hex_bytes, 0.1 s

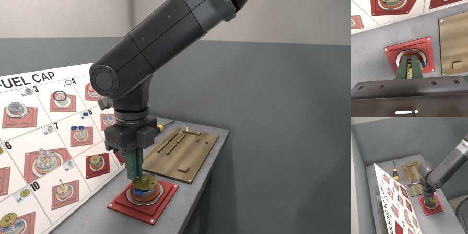R -84 293 421, 0 100 0, 53 0 85, 8. Base. Camera 344, 1 35 94, 100 -2 0

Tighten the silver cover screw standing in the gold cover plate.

8028088007FF7FFAA9E20800800800
